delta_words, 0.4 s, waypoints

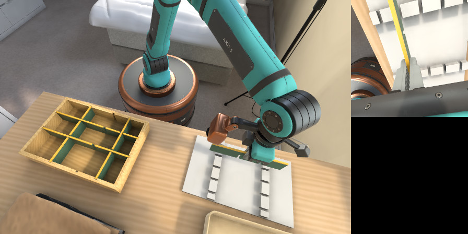R 239 524 209, -1 100 0, -28 0 -96, 4. Camera 616, 3 84 55, 100 -3 0

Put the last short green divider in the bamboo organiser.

R left 108 up 42 away 14 ccw 19 close 4
